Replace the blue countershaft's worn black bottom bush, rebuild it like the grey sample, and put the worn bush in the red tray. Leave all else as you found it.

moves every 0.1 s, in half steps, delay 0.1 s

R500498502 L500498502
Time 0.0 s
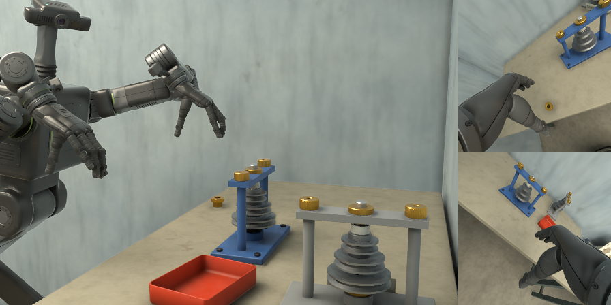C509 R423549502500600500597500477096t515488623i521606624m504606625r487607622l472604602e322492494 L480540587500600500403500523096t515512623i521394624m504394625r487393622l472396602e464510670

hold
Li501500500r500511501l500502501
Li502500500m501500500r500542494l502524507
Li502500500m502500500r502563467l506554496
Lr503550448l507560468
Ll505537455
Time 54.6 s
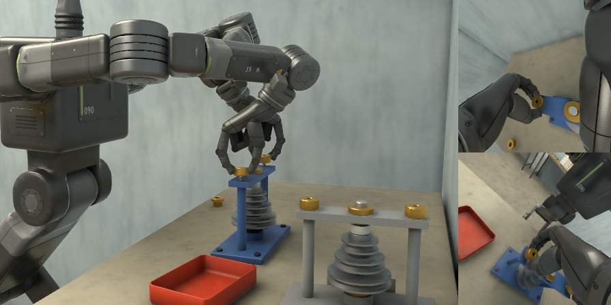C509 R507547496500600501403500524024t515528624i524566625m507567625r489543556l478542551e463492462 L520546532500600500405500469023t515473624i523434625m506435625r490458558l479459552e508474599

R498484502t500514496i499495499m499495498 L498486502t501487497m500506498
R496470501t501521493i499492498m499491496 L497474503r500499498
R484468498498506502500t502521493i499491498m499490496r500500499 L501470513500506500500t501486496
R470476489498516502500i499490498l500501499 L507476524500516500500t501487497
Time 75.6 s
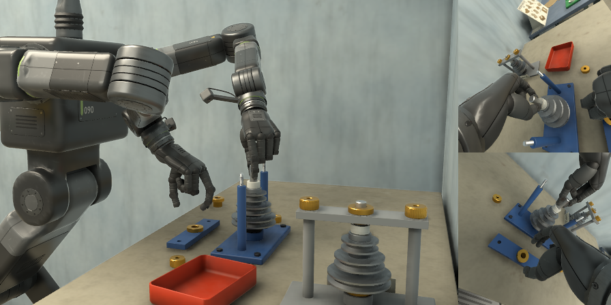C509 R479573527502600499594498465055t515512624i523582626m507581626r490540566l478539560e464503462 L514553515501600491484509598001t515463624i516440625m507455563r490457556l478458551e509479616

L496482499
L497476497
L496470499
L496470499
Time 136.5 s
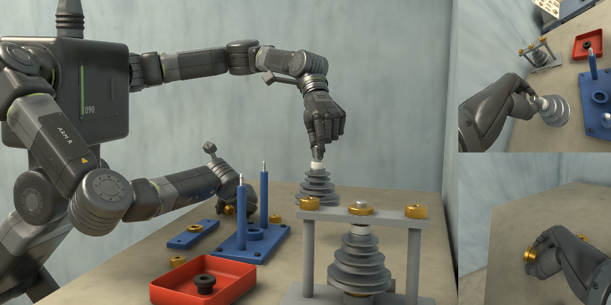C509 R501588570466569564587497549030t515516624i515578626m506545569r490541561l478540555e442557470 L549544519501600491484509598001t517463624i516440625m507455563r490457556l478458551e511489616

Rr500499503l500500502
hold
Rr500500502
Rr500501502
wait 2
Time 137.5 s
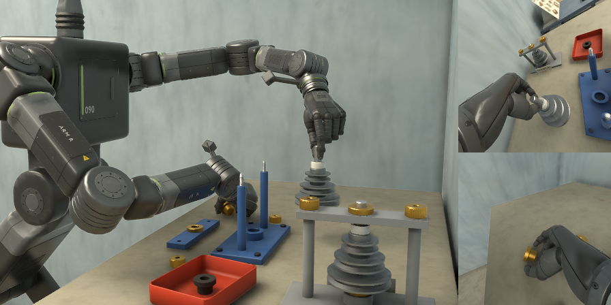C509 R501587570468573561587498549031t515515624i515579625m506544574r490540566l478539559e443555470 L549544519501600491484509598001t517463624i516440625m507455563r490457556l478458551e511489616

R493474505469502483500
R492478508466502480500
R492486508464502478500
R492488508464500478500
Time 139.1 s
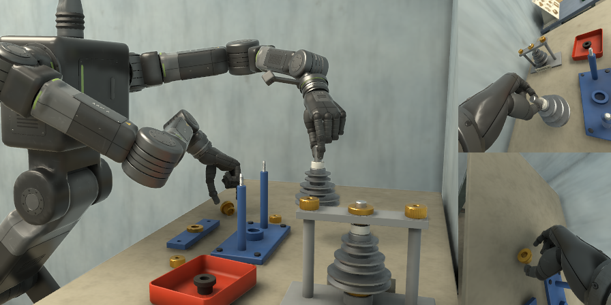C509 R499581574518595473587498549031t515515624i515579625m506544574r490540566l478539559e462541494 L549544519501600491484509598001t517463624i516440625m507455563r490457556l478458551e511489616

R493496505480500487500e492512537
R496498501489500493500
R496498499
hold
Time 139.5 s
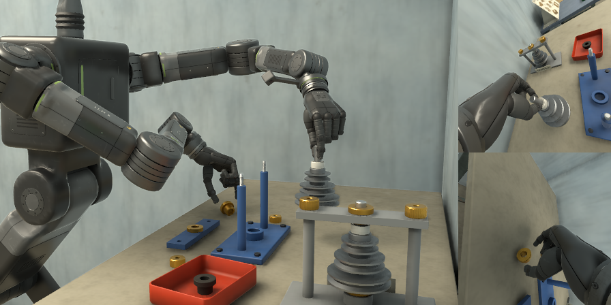C509 R499581574524589462587497549031t515515624i515579625m506544574r490540566l478539559e460544502 L549544519501600491484509598001t517463624i516440625m507455563r490457556l478458551e511489615

hold
R496506499e494510501
R497514497e487520501
R497518497e484524500
R497516497e483522502
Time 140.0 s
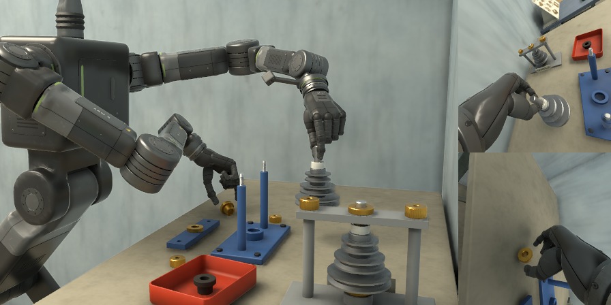C509 R499583574524589462587498549031t515515624i515579625m506544574r490540566l478539559e459546502 L549544519501600491484509598001t517463624i516440625m507455563r490457556l478458551e511489615

R496516499e483522502
R496516499e485520503
Re491512502
hold
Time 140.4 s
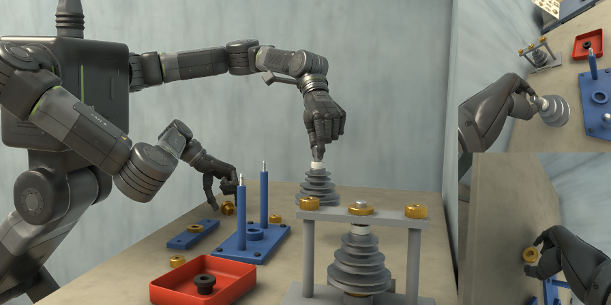C509 R499586574524589462587498549031t515515624i515579625m506544574r490540566l478539559e456551502 L549544519501600491484509598001t517463624i516440625m507455563r490457556l478458551e511489615

hold
Rt500503500i500497500
Rt500505500i500495500
R498498500i500495500
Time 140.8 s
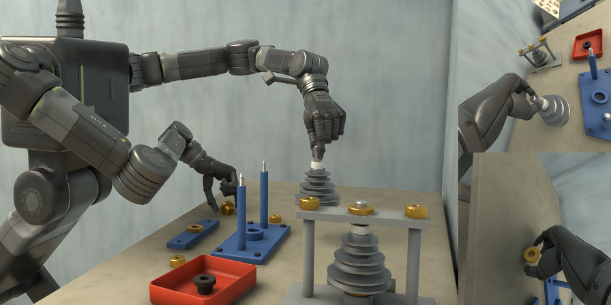C509 R499587574524589462587498549029t515516624i515577626m506544574r490540566l478539559e455551502 L549544519501600491484509598001t517463624i516440625m507455563r490457556l478458551e511489615

Rt500504500i500495500
R496498499t500504500i500495500
Ri500496500
Rt500501500i500499500
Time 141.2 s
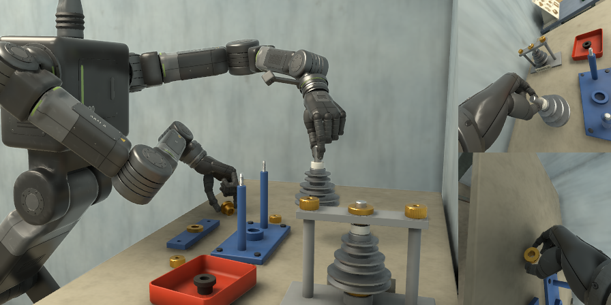C509 R499587574524589462587497549021t515521624i515572626m506544574r490540566l478539559e455551502 L549544519501600491484509598001t517463624i516440625m507455563r490457556l478458551e511489615

Rt501517496i502482495m500500499r500500498l501500499
Rt503534488i505466486m500500497r500500497l501500497
Rt505541483i507460481r500500497
Rt504537485i505464484m500500497r500500497l500500497
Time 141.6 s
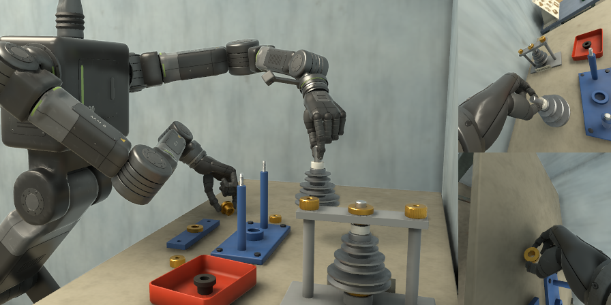C509 R499587574524589462587498549017t515524624i517569625m506544572r490540564l479539557e455551502 L549544519501600491484509598001t517463624i516440625m507455563r490457556l478458551e511489615

Rm500500497r500500497
Rt504532489i505468488m500500497r500500497l500501498
Rt503525492i503474491m500500497r500500497l501501498
Rt502518495i503481495m500500497l501501498
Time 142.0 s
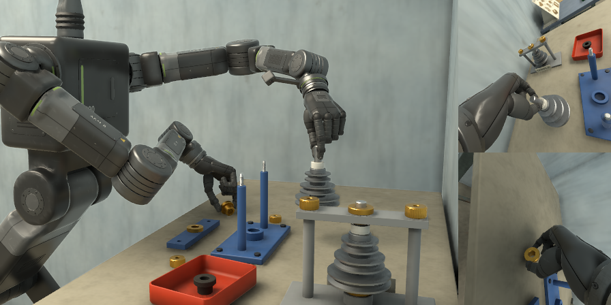C509 R499587574524589462587498549017t515524624i514569625m507544568r490540560l479540555e455551502 L549544519501600491484509598001t517463624i516440625m507455563r490457556l478458551e511489615

Rt501513497i503486497m500500497r500501497l500501498
Rt500509498i502489498m500500497l500500498
Rt500506499i501492499l500500498
Rt500507499i501491498m500501498r499501499l500501499
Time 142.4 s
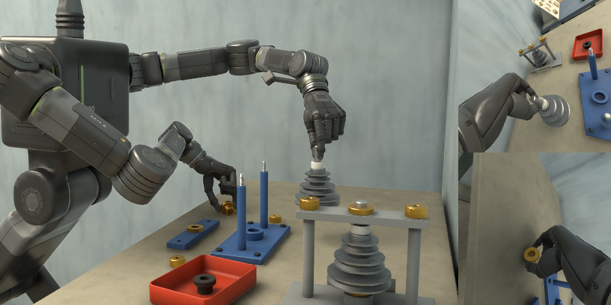C509 R499587574524589462587498549019t515523624i515570625m507544564r490541557l479541552e455551502 L549544519501600491484509598001t517463624i516440625m507455563r490457556l478458551e511489615

Rt501512498i502487497
R498494500t501513497r499501499
R496488499t501515497i502486497r500502499
R496486499502500500500i502486496
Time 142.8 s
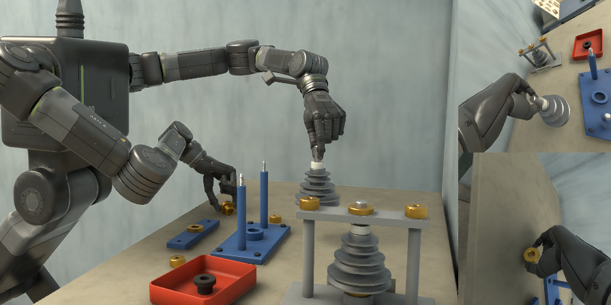C509 R499587574524589462587498549019t515523624i516569625m507545563r490542556l478542551e455551502 L549544519501600491484509598001t517463624i516440625m507455563r490457556l478458551e511489615

R497488497505500503500t501516496i502484496
R499490496513500507500t501515496i501485496
R499488496520500511500
R499488494526500514500
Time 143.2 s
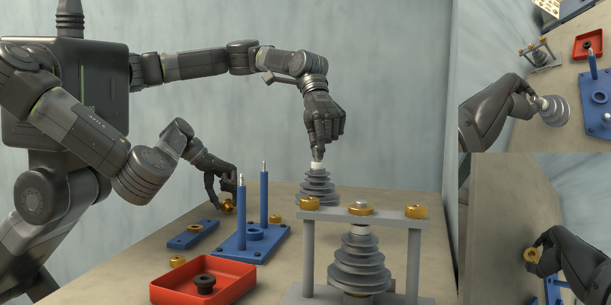C509 R499585574521592467587498549019t515523624i515569625m507545563r490543556l478542551e455551501 L549544519501600491484509598001t517463624i516440625m507455563r490457556l478458551e511489615

R502492490531500515500e498500454
R503494488537500518500t501517496i503484496e507484440
R503494486537502518500e513472433
R503494486539502519500e509472434
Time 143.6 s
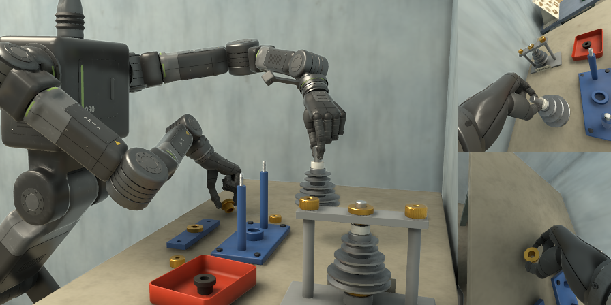C509 R499584573510599489588497548019t515523624i515569625m507545563r490543556l478542551e455551492 L549544519501600491484509598001t517463624i516440625m507455563r490457556l478458551e511489615

R503496486537502518500e497488440
R503496484537502518500t501518496i502483495e481506447
R503498486537502518500i502482495e473516455
R503500486537502518500
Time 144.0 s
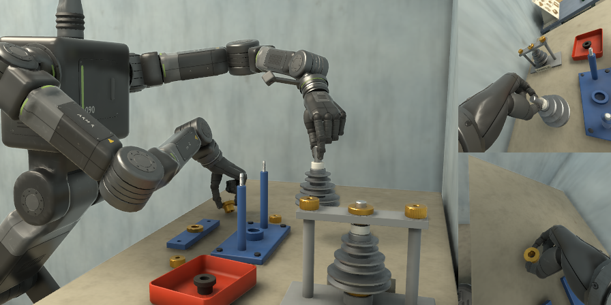C509 R500584571497599514589497546019t515523624i516569625m507545563r490543556l478542551e454549480 L549544519501600491484509598001t517463624i516440625m507455563r490457556l478458551e511489616

R503500486539502519500i502483495
R503500486539500519500
R503500484537502518500t502516496i502485496
R503500486533502518500t502515496
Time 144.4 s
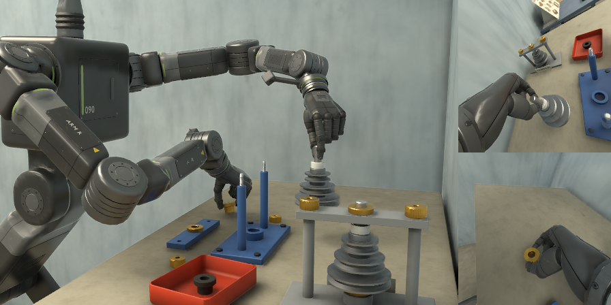C509 R501585570484591539590497544019t515523624i515569625m507545563r490543556l478542551e448553473 L549544519501600491484509598001t517463624i516440625m507455563r490457556l478458551e511489616

R501500488531502517500t502515497
R500500492526500512500
R501500494519500508500t502518496i502484496
R499498496511500505500
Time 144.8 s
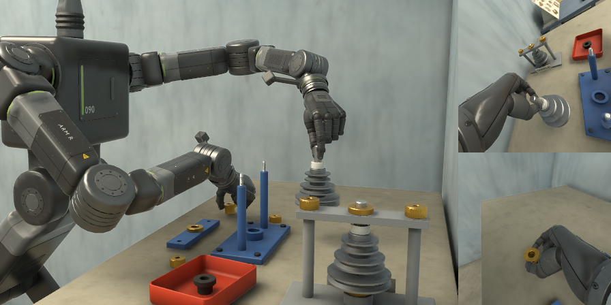C509 R501585569476579556590497543019t515523624i515569625m507545563r490543556l478542551e443555469 L549544519501600491484509598001t517463624i516440625m507455563r490457556l478458551e511489616

Rt502517496
Rt501515496i502485496
Rt501514497i502486496
Rt501513497i501487497
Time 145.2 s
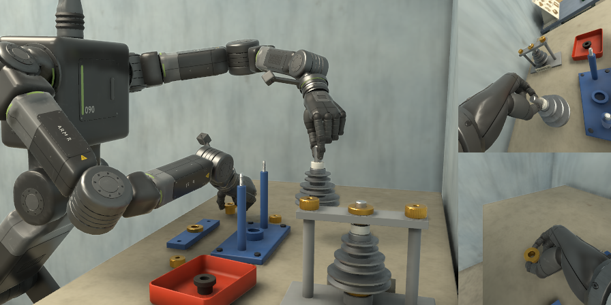C509 R502585568474577559590497543019t515523624i515569625m507545563r490543556l478542551e442556468 L549544519501600491484509598001t517463624i516440625m507455563r490457556l478458551e511489616

hold
Rt502515496i502485496
R496498499
R496502501t501513497i502487497
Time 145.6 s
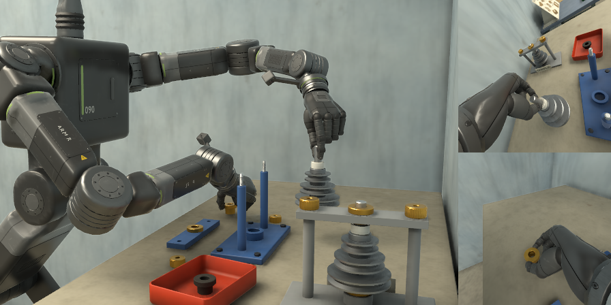C509 R502585568474577559590497543019t515523624i515569625m507545563r490543556l478542551e442556468 L549544519501600491484509598001t517463624i516440625m507455563r490457556l478458551e511489616

R496506501t501515497i502485496
R496508499t501518496i503482495
R496506499t501509498i502491498
Rt501500500i500501500
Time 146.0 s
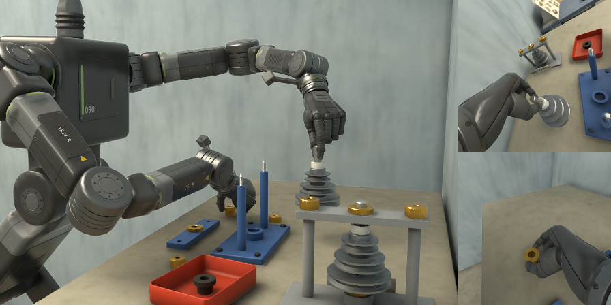C509 R501587568474577559590497543019t515523624i515569625m507545563r490543556l478542551e442556468 L549544519501600491484509598001t517463624i516440625m507455563r490457556l478458551e511489616

Rt500499500
Rt500498500i500501500
Rt500498500i500501500
Rt500497500i500502500
Rt500494500i500507500m500499504r500498503l500498502
Rt500496500i500506500m500499507r500499503l500499502
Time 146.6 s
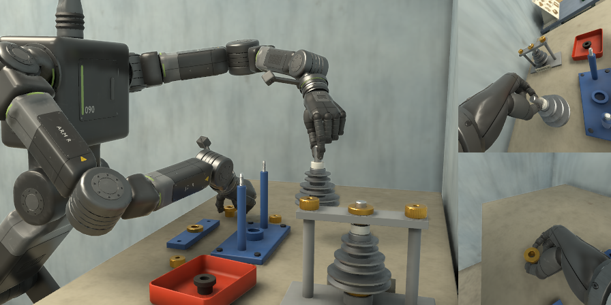C509 R501587568474577559590497543024t515520624i515572625m507545563r490543556l478542551e442556468 L549544519501600491484509598001t517463624i516440625m507455563r490457556l478458551e511489616

Rt500497500m500498507r500498506l501498505
Rm500500506r500500504l500500504
Rm500500504r500500502l500499502
Rm500501503r500500502l500500502
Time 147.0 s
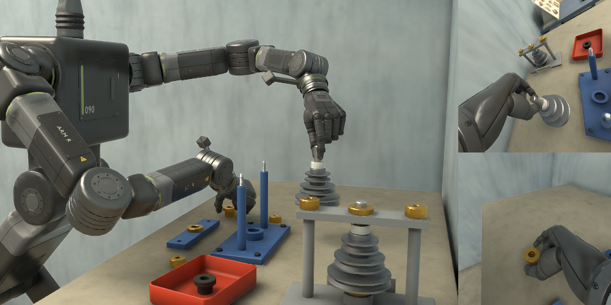C509 R501587568474577559590497543030t515515624i515578625m507543572r490541562l478540556e442556468 L549544519501600491484509598001t517463624i516440625m507455563r490457556l478458551e511489616

hold
Rr500500502
R496498499496502499500r500500502l500500502
R496496499492502498500
R495494503485504495500l501500501
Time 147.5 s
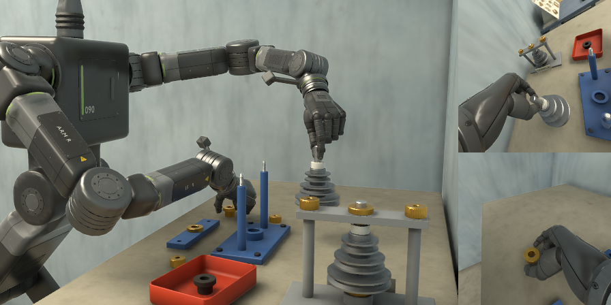C509 R501587568475577558590497542031t515515624i515578625m507544574r490541564l478540558e442556469 L549544519501600491484509598001t517463624i516440625m507455563r490457556l478458551e511489616

R495492505475506490500r500499501l501499501
R493492505470510489500
R495492505468510487500
R495492505468510487500
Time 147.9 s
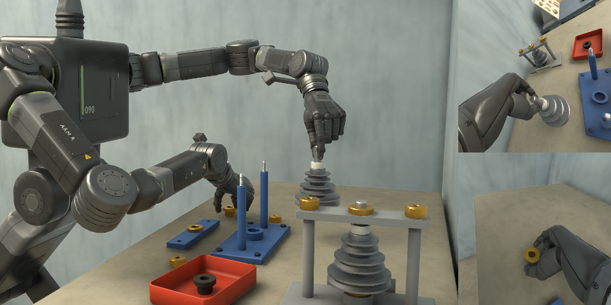C509 R501587569481586547592499539031t515515624i515578625m507544574r490540566l479539560e444555471 L549544519501600491484509598001t517463624i516440625m507455563r490457556l478458551e511489616

R495492505468510487500
R493492505466510488500
R493494505466510488500
R494494507466510488500
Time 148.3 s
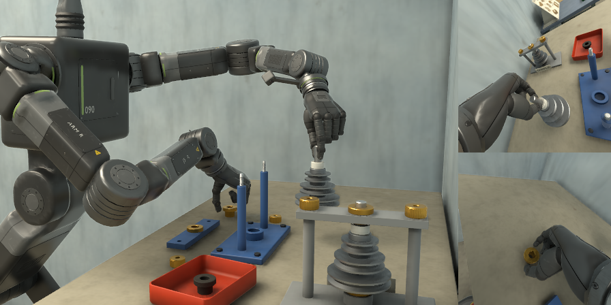C509 R501586569492597525595499532031t515515624i515578625m507544574r490540566l479539560e450553478 L549544519501600491484509598001t517463624i516440625m507455563r490457556l478458551e511489616

R495496505468510487500
R495494503472508490500e529478535
R495494503479506491500e527474525
R496494501487504495500
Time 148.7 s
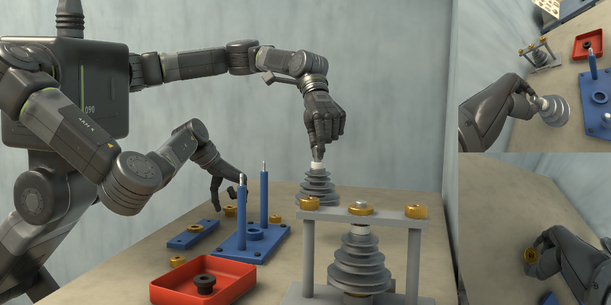C509 R501586569500600507596498526031t515515624i515578625m507544574r490540566l479539560e453551484 L549544519501600491484509598001t517463624i516440625m507455563r490457556l478458551e511489616

hold
hold
hold
R496502501
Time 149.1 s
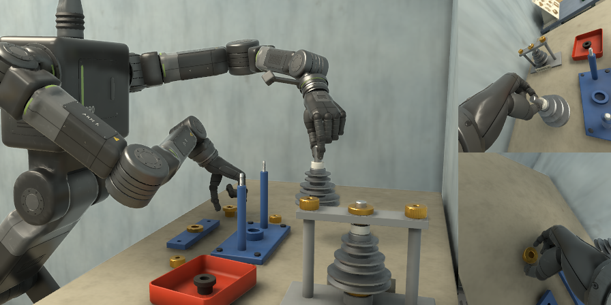C509 R501585569502600501597497525031t515515624i515578625m507544574r490540566l479539560e456549486 L549544519501600491484509598001t517463624i516440625m507455563r490457556l478458551e511489616

R496506501t500503500i500497500
R496506501t500505500i500495500
Ri500495500
Rt500504500i500494500
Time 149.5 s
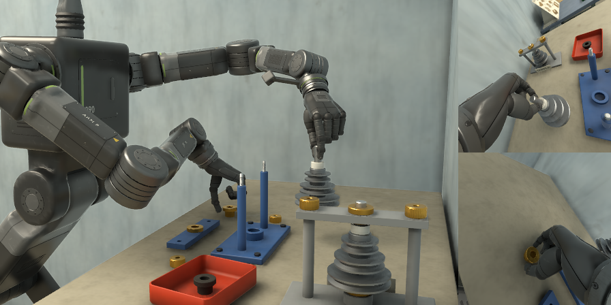C509 R501587569502600501597498525025t515519624i515574626m507544574r490540566l479539560e455549486 L549544519501600491484509598001t517463624i516440625m507455563r490457556l478458551e511489616

Rt500504500i500495500
hold
Rt500507499i501491498l500500499
Rt502525493i504474491m500500498r500500498l500500498
